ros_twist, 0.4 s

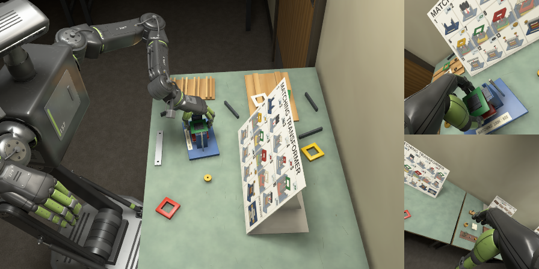R 286 -400 500, 0 0 -100, 100 0 0, 96, tips 15 -12 123, 21 106 124, 4 106 125, -13 107 122, -28 104 102. L 442 204 82, 3 -1 -100, -94 -35 -2, 57, tips 15 -11 125, 24 -83 126, 7 -82 126, -10 -41 60, -21 -41 54. Base. Camera 717 -768 1234, -17 62 -77, 98 19 -6

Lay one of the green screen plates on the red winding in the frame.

right_twist: {linear: {x: 0.001, y: -0.002, z: -0.001}, angular: {x: 0.00, y: 0.00, z: 0.00}}
right_gripper: {position: 0.096}
right_thumb: {thumb_x: 0.000, thumb_y: 0.000, thumb_z: 0.000}
right_index: {index_x: 0.000, index_y: 0.000, index_z: 0.000}
right_middle: {middle_x: 0.000, middle_y: 0.000, middle_z: 0.000}
right_ring: {ring_x: 0.000, ring_y: 0.000, ring_z: 0.000}
right_little: {little_x: 0.000, little_y: 0.000, little_z: 0.000}
left_twist: {linear: {x: 0.000, y: -0.003, z: -0.030}, angular: {x: 0.09, y: 0.05, z: 0.01}}
left_gripper: {position: 0.042}
left_thumb: {thumb_x: 0.000, thumb_y: 0.000, thumb_z: 0.000}
left_index: {index_x: 0.000, index_y: 0.000, index_z: 0.000}
left_middle: {middle_x: 0.000, middle_y: 0.000, middle_z: 0.000}
left_ring: {ring_x: 0.000, ring_y: 0.000, ring_z: 0.000}
left_little: {little_x: 0.000, little_y: 0.000, little_z: 0.000}
cmd_vel: {linear: {x: 0.000, y: 0.000}, angular: {z: 0.000}}
